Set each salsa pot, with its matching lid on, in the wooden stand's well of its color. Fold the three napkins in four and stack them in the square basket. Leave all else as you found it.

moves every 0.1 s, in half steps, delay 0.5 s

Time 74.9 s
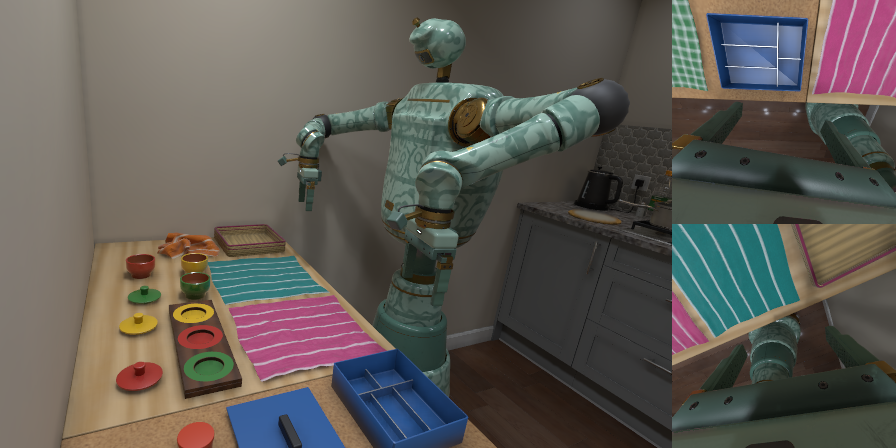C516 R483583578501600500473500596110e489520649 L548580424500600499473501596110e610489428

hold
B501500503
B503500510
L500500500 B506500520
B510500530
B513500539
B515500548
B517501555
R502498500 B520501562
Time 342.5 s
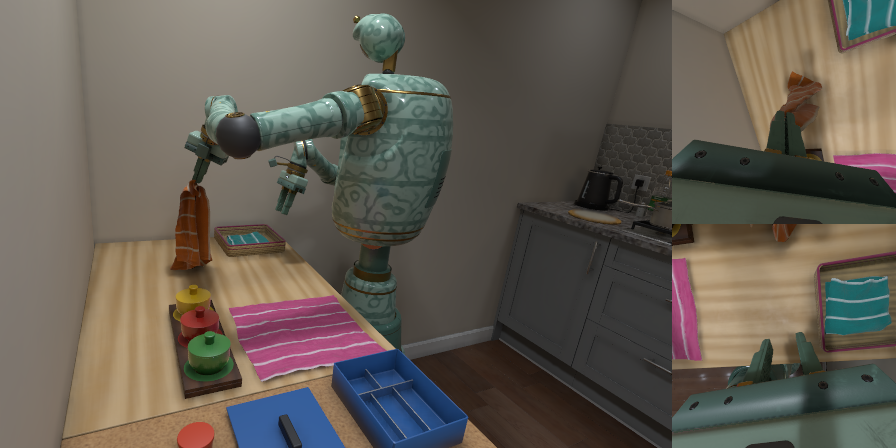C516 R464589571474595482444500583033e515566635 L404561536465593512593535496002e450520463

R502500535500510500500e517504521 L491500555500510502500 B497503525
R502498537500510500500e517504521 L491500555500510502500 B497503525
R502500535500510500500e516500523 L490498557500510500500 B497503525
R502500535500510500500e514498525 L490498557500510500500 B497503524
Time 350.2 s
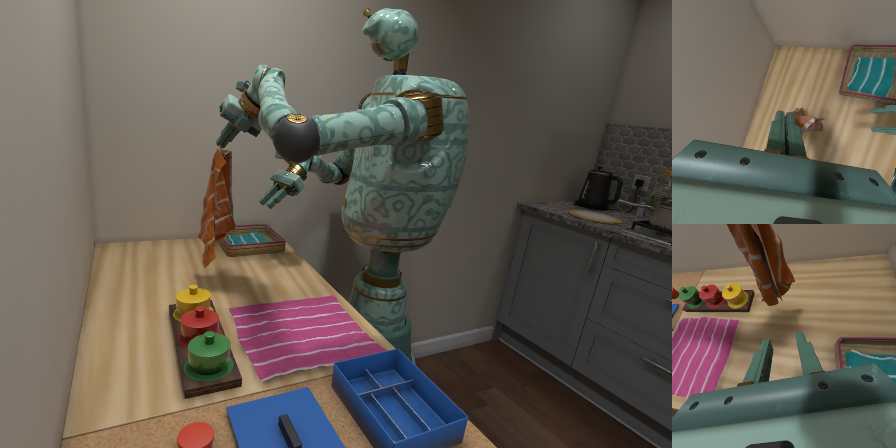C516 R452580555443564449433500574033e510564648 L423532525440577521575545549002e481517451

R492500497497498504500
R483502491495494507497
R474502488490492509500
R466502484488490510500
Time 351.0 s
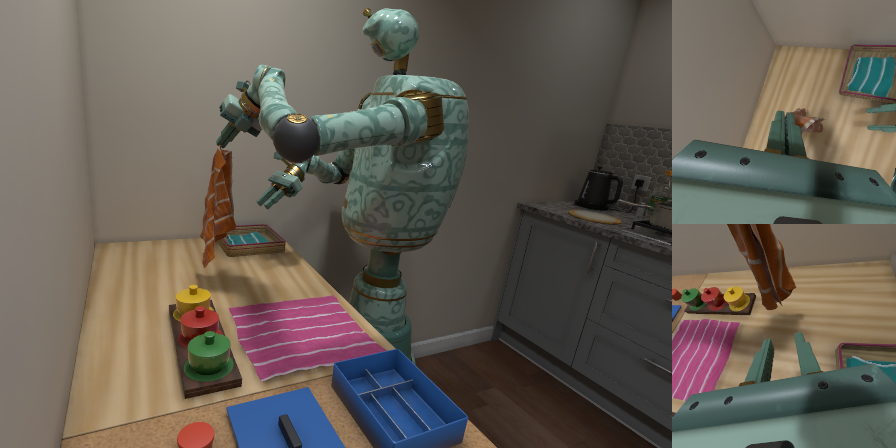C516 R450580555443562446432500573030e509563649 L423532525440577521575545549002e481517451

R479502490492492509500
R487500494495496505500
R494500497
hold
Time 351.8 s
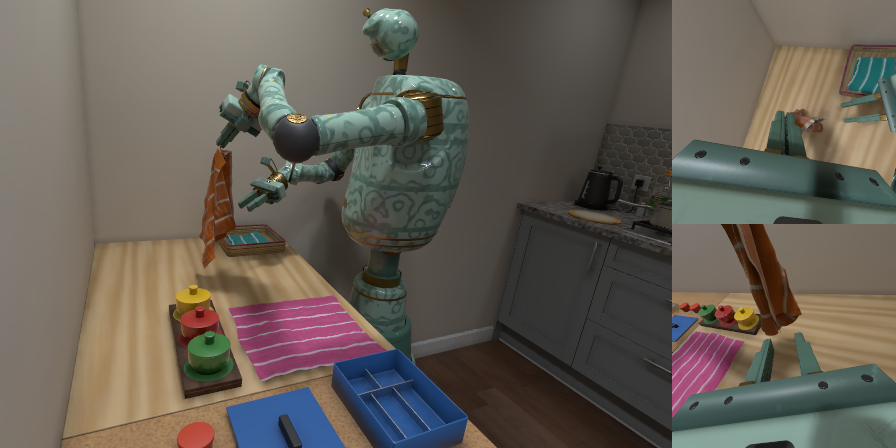C516 R437582548443544430423500563030e504561649 L423532525440577521575545549002e481517451

R488514472500484500497
R487514471500482500500
R488514472500482500500
R488512474500488500500
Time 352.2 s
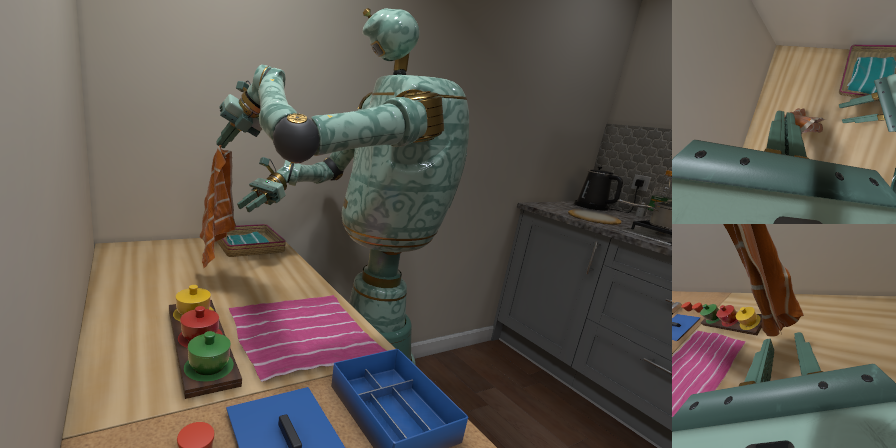C516 R436582547445544429421500561030e503560649 L423532525440577521575545549002e481517451

R486512473500492500500
R488512474
R490512476
R493510481
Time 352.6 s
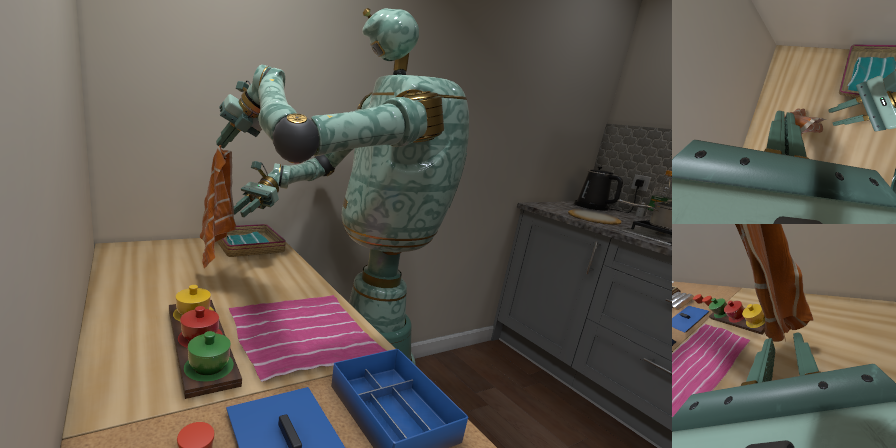C516 R434585541454544423414500551027e495556647 L423532525440577521575545549002e481517451

R494506487
hold
hold
hold
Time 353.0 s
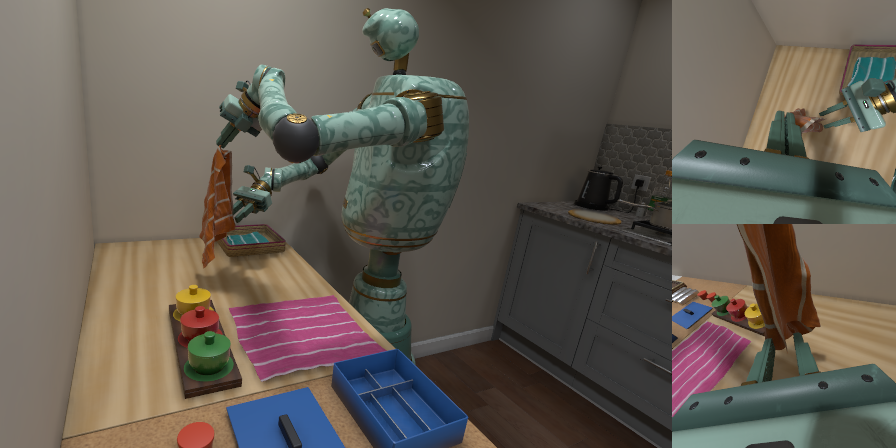C516 R431588535458543420411500546027e488554643 L423532525440577521575545549002e481517451

hold
hold
hold
hold
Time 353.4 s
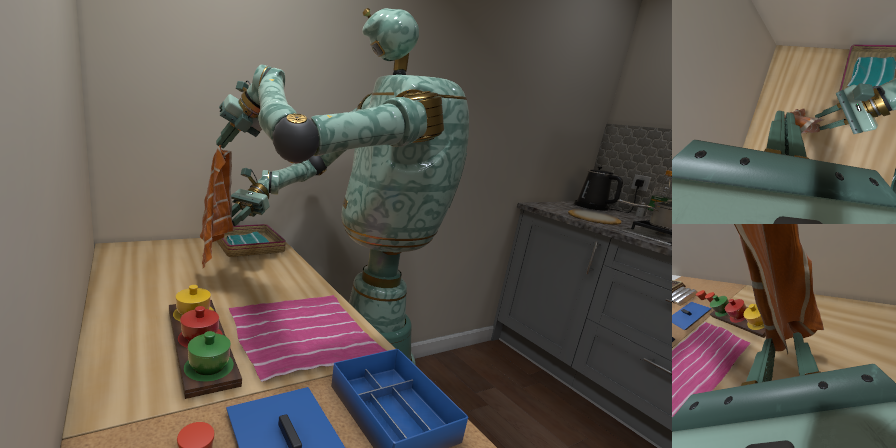C516 R429590533458544420411500546027e487555640 L423532525440577521575545549002e481517451

hold
hold
hold
hold
R500498500500500500473
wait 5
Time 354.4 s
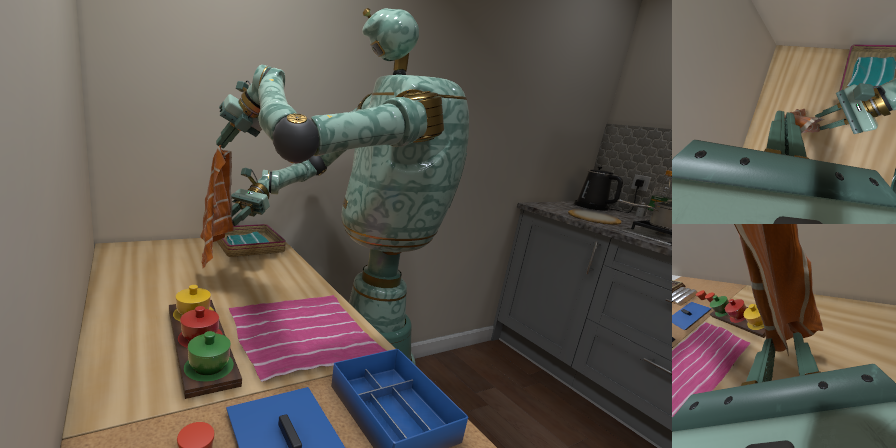C516 R429589533458544420411500546027e487555640 L423533525440577521575545549002e481517451

hold
hold
hold
hold
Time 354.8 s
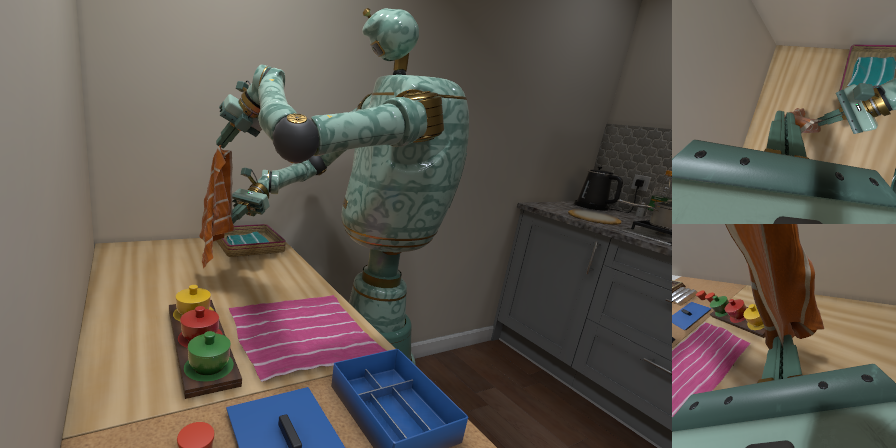C516 R429589533458544420411500546002e487555640 L423532525440577521575545549002e481517451

R499494506502498498500 L505502497500500498500
R498490512507496497500 L510506491498498498500
R495484519511494496500 L512512488499496496500
R494482523513492494500 L515514484499496494500
R493480527515490492500 L517516483499496494500
R494478525515490492500 L517516483499496494500
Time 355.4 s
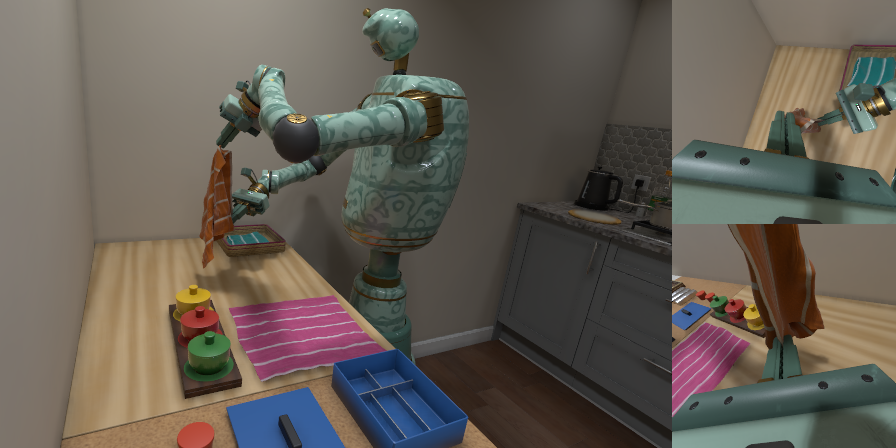C516 R429589533458544420411500546002e487555640 L423532525440577521575545549002e481517451

R494478525515492494500 L517516485497496493500
R492478525515492494500 L517516485497496493500
R502500500500500500500 L492494509502502502500
R502500500
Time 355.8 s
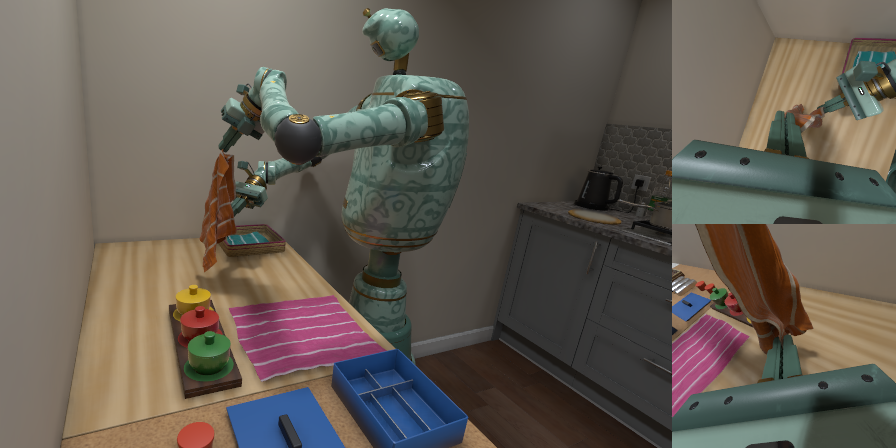C516 R428586538464552422409499542002e481547643 L426535522442579519575543550002e482517449

hold
hold
hold
L502498500
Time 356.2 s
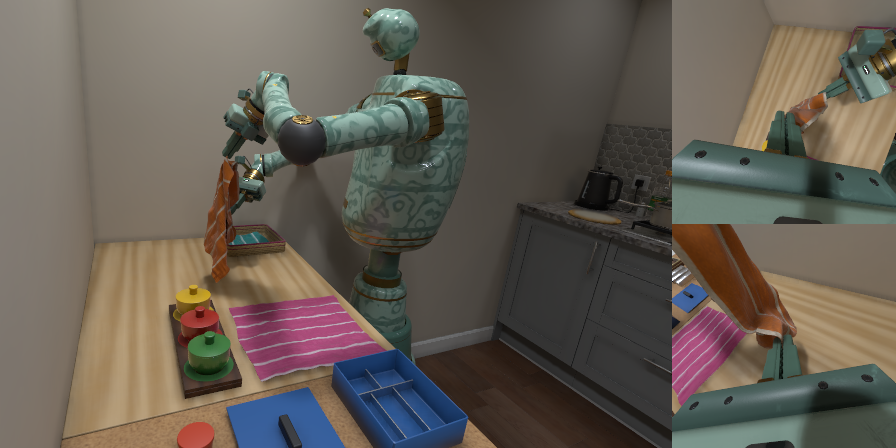C516 R428584540467556424408500539002e477541645 L429539519445582516575540552002e484517446

hold
hold
hold
hold
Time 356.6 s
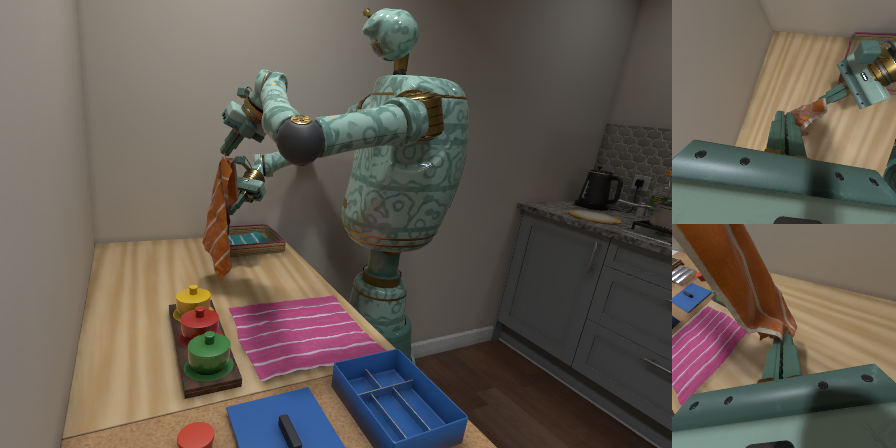C516 R428584540467556424408500539002e478541645 L427537520443580518575541551002e483517447

hold
hold
hold
hold
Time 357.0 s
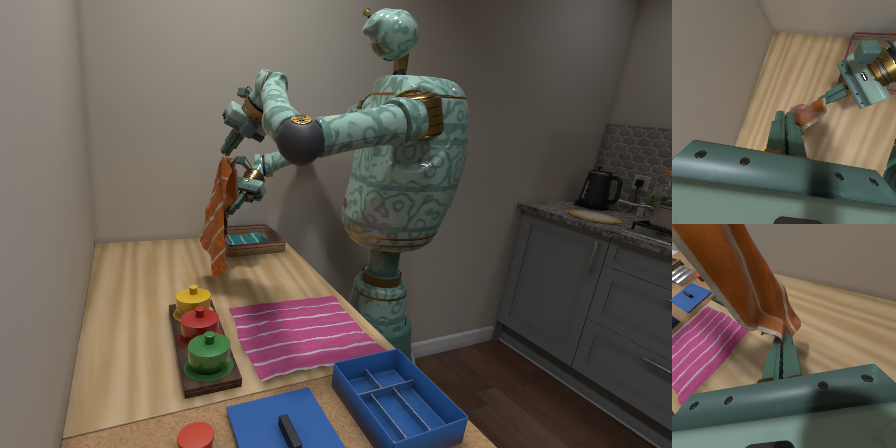C516 R428584540467556424408500539002e478541645 L428537520443580518575541551002e483517447

hold
hold
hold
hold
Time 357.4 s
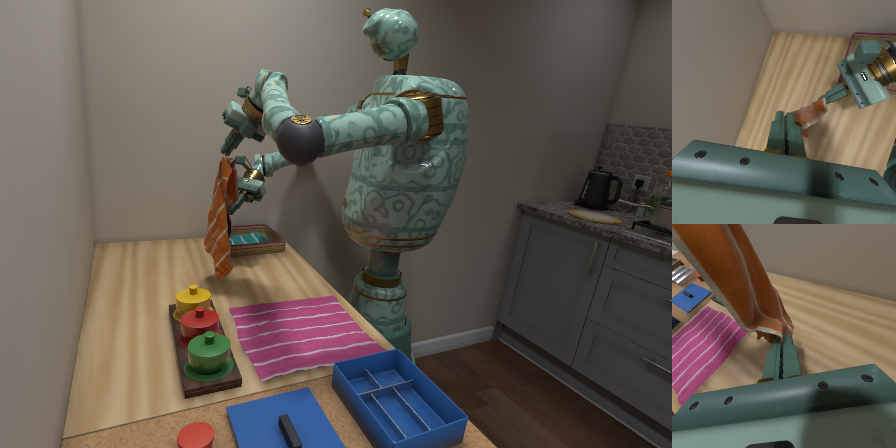C516 R428584540467556424408500539002e478541645 L428537520443580518575541551002e483517447

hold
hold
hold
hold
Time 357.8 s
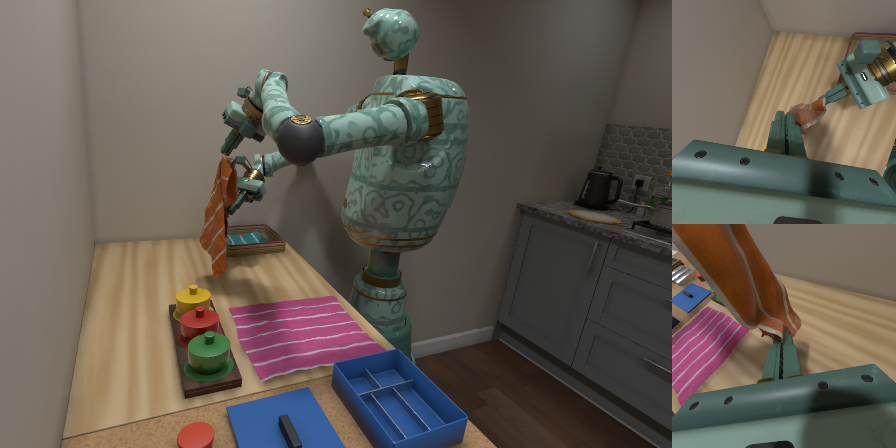C516 R428584540467556424408500539002e478541645 L428537520443580518575541551002e483517447

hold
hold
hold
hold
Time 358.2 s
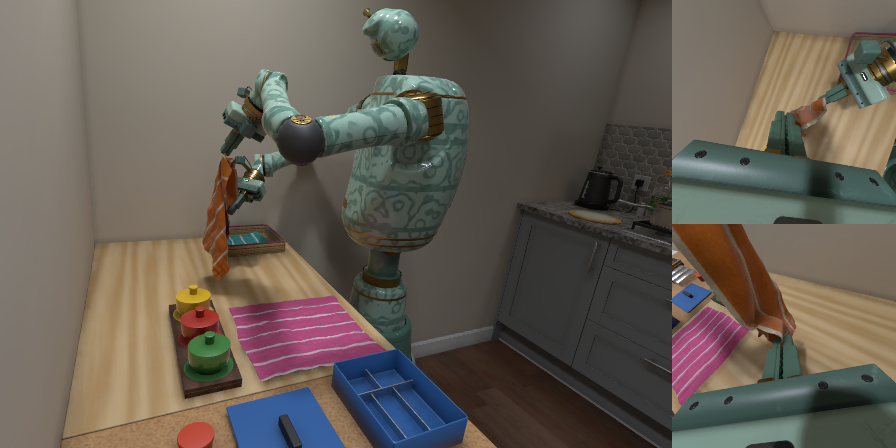C516 R428584540467556424408500539002e478541645 L428537520443580518575541551002e483517447

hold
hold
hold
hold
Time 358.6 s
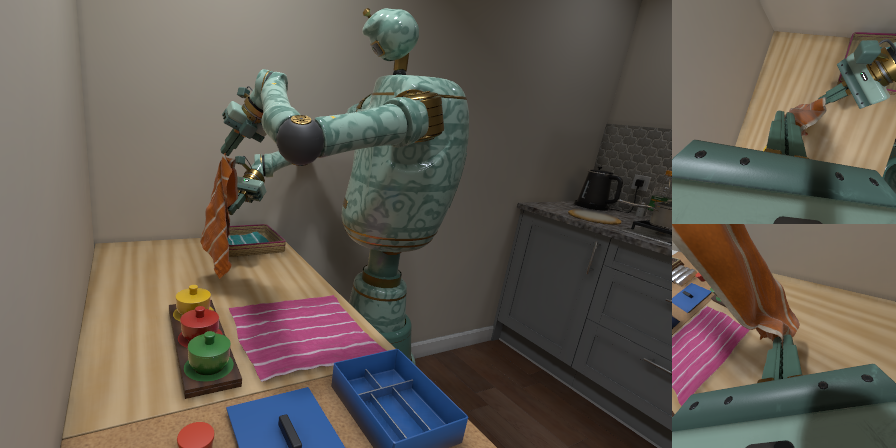C516 R428584540467556424408500539002e478541645 L428537520443580518575541551002e483517447

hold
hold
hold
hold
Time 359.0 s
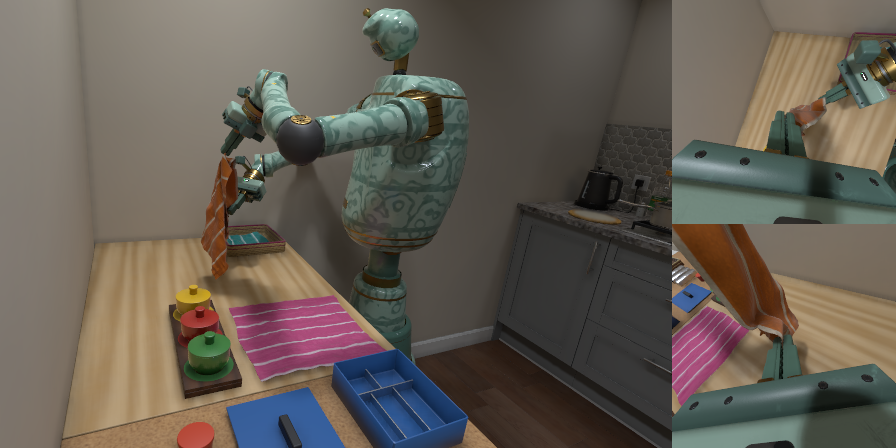C516 R428584540467556424408500539002e478541645 L428537520443580518575541551002e483517447

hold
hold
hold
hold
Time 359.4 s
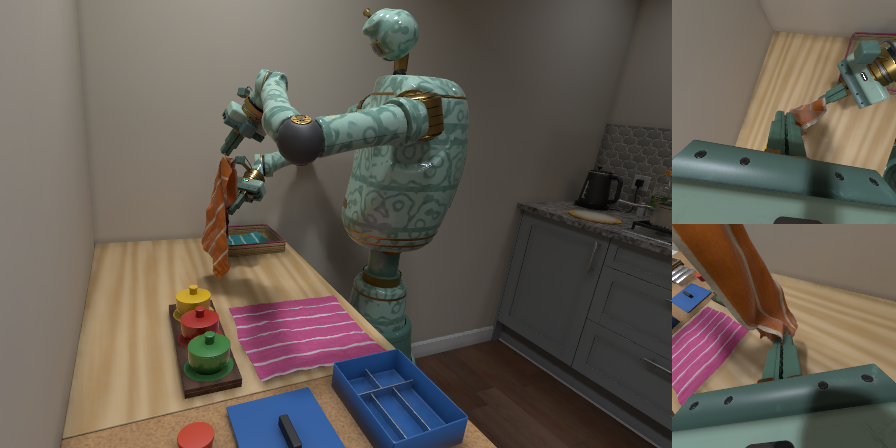C516 R428584540467556424408500539002e478541645 L428537520443580518575541551002e483517447

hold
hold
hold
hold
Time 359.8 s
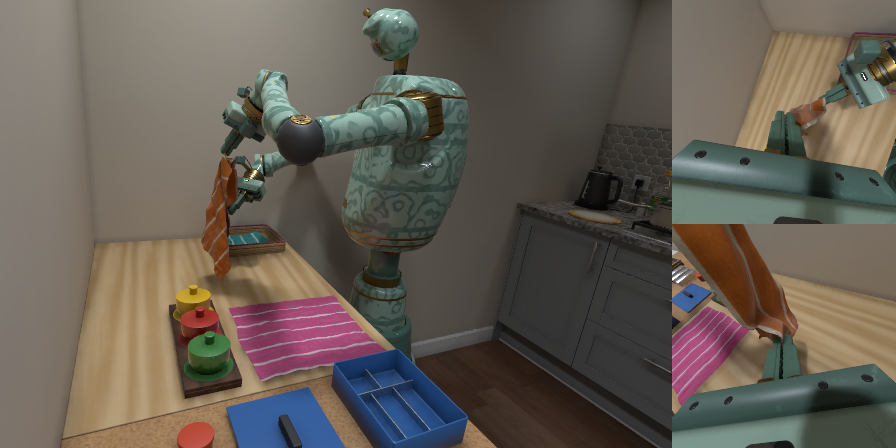C516 R428584540467556424408500539002e478541645 L428537520443580518575541551002e483517447

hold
Re507512497
Re521532493
Re530546489
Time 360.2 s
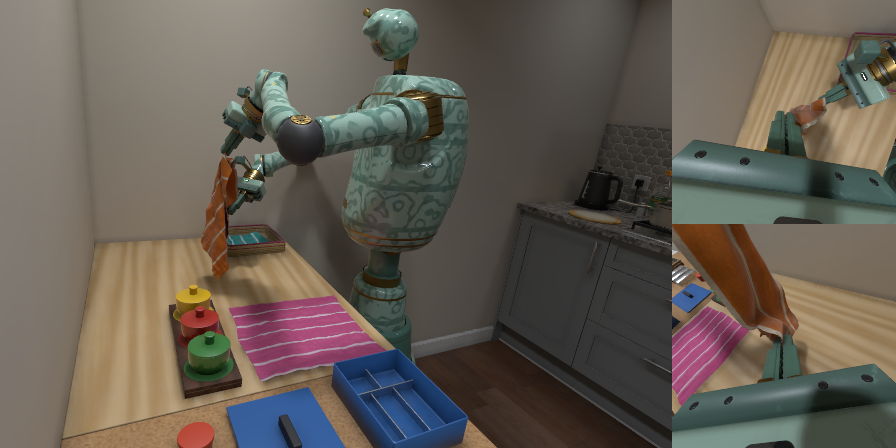C516 R428584540467556424408500539002e478541645 L428537520443580518575541551002e483517447

Re535550484
Re536552480
Re539552474
Re539552470
Re538546466
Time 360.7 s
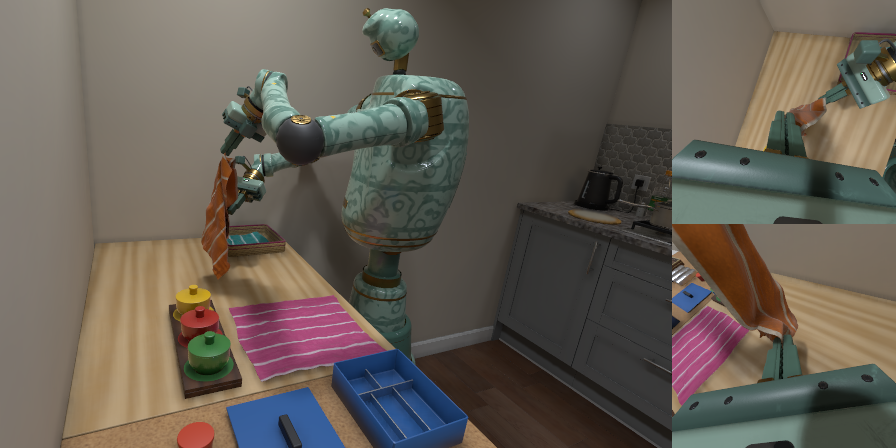C516 R428584540467556424408500539002e480544645 L427537520443580518575541551002e483517447

Re526530476
hold
hold
hold
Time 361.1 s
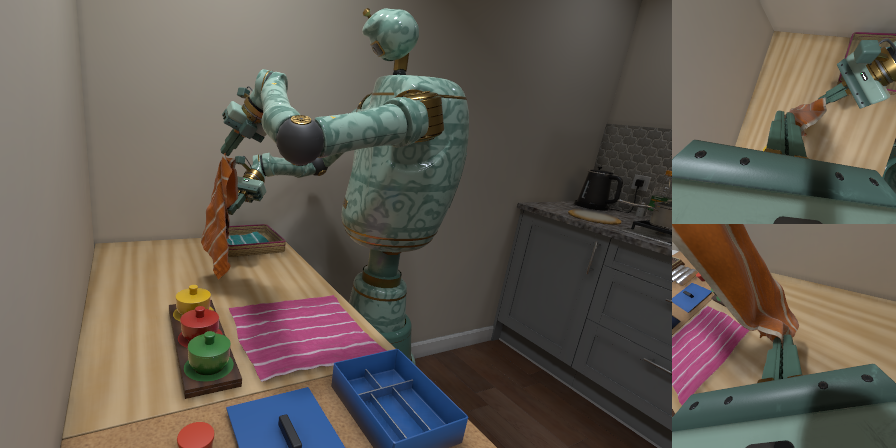C516 R428584540468556424408500539002e487555641 L428537520443580518575541551002e483517447

L502500498500498500500
R500492500504500501500 L505504493504494499500
R498482502508498501500 L511510486508490499500
R498474500512498500500 L516516478512486498500
